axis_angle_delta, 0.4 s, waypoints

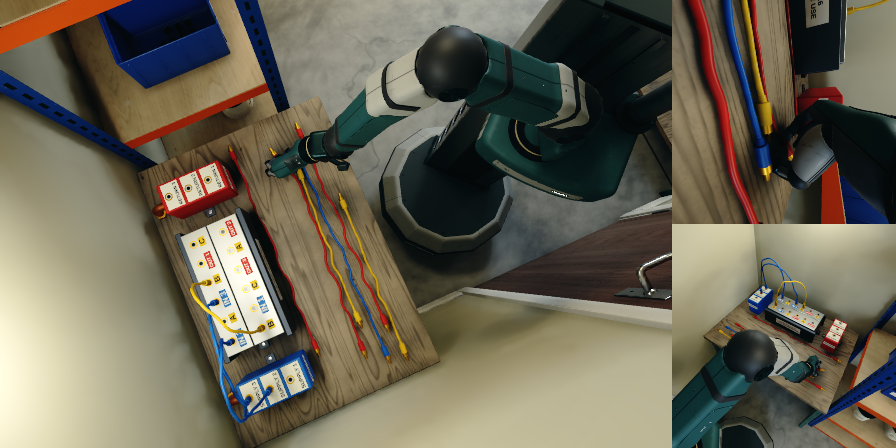R 318 -546 1, -23 -57 -79, 90 -43 5, 0, tips 17 35 105, 19 57 108, 6 43 70. Base. Camera 522 -269 1032, -11 -6 -99, -42 91 -1

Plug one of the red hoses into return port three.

position: -0.1 0.0 -0.2; rotation: -0.25 0.96 -0.13 0.3; gripper: 0.0; thumb: 0.5 2.4 -1.6; index: 0.5 -2.3 -1.7; middle: 0.0 0.0 -0.5
base: 0.1 0.0 0.0
